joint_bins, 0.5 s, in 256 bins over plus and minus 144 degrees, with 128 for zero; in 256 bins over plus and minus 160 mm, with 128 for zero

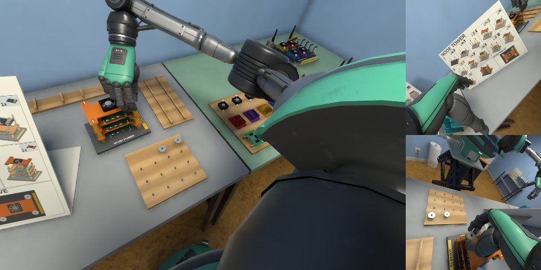R joints 72 42 -55 73 105 -109 -98, 492 -227 122, -2 2 -100, -65 76 2, 18, tips 15 30 124, 24 62 126, 6 63 125, -10 41 66, -22 39 60. L joints 59 116 -50 126 116 -48 -17, 383 372 213, 0 0 -100, -88 48 0, 96, tips 15 12 123, 21 -106 124, 4 -106 125, -13 -107 122, -28 -104 102. Torso joints 237. Base. Head -46 46. Camera 112 -58 483, 38 -50 -78, -71 -70 9

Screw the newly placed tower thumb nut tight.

117 144 133 149 126 158 167 0 129 135 126 127 123 126 127 123 126 128 128 124 129 128 124 128 128 128 128 128 128 128 255 128 128 128 128 128 128 128 128 128 128 128 128 128 128 128 129 128 128 128 128 128
